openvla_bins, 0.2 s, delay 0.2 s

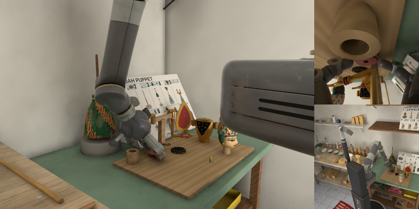R -12 164 843, 45 74 49, -54 -21 82, 55, tips 0 -40 163, 30 122 159, 0 38 165, -30 125 157. Base. Camera 347, 0 -98 -19

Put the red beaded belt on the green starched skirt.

127 128 128 128 128 128 74 128 129 128 128 123 133 128 126 127 128 124 132 128 128 128
